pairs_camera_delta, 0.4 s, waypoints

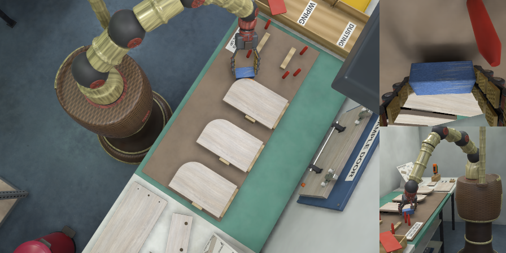R 256 -261 1425, 6 77 64, 99 -10 2, 89. Base. Camera 1417, 0 -18 -98

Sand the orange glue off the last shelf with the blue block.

position x=-13 y=-8 z=-2 rotation rx=+0.0 ry=+3.1 rz=+15.4 grip=-13 | base forward=+0 left=+0 turn_left=+0.0
